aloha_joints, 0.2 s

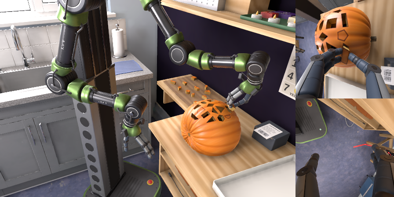R joints -7 -31 117 5 -107 16, 258 -204 67, 30 -6 -95, 94 -14 31, 126, tips 0 -75 146, 12 74 147, -12 74 147. L joints -12 33 68 -21 -101 -137, 590 124 219, -47 -7 -88, 66 63 -41, 12, tips 0 16 145, 12 -13 147, -12 -14 146. Torso joints 815. Base. Camera 626 -830 778, -39 76 -52, 90 45 -1
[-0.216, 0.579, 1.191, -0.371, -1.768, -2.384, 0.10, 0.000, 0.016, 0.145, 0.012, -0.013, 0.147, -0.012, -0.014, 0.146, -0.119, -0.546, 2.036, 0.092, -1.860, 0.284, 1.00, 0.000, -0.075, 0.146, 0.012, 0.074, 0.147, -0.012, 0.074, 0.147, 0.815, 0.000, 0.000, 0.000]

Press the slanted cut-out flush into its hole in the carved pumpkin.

[-0.218, 0.575, 1.188, -0.371, -1.761, -2.380, 0.00, 0.000, 0.008, 0.142, 0.012, -0.005, 0.144, -0.012, -0.008, 0.144, -0.119, -0.546, 2.035, 0.092, -1.860, 0.284, 1.00, 0.000, -0.075, 0.146, 0.012, 0.074, 0.147, -0.012, 0.074, 0.147, 0.815, 0.000, 0.000, 0.000]
